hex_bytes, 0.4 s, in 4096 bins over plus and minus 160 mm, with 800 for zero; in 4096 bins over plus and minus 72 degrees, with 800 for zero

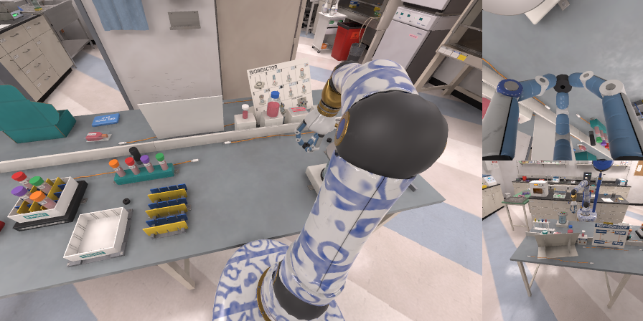R 231 455 488, -11 99 11, -83 -3 -56, 18, tips 0 -18 145, 16 8 146, -14 8 145. Base. Head -12 48. Camera 690, 0 74 67, 100 0 0

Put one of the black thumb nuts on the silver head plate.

B805706E77EA817746F978008008007F87F07F4800800800800800800800800
